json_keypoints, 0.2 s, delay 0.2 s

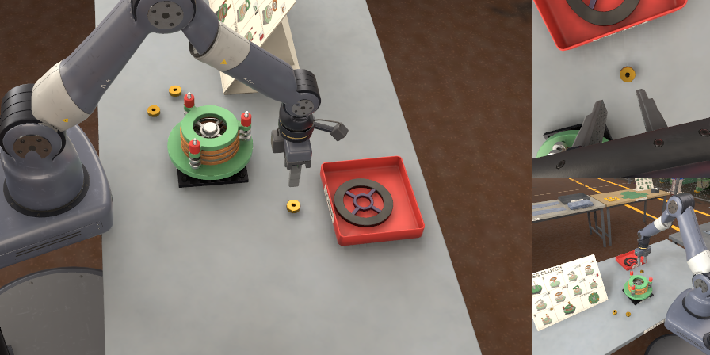R 520 -151 907, 1 0 -100, -31 -95 0, 42. Base. Camera -95 -1137 2277, 31 56 -77, 90 -44 5
{"arm": {"points": [519.2, -150.6, 1027.0, 529.5, -121.5, 907.0, 510.4, -180.2, 907.0]}, "base": [0.0, 0.0, 0.000]}

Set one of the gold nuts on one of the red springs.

{"arm": {"points": [522.5, -166.7, 982.8, 533.2, -138.1, 862.7, 514.1, -196.9, 862.9]}, "base": [-0.2, 0.1, 0.000]}
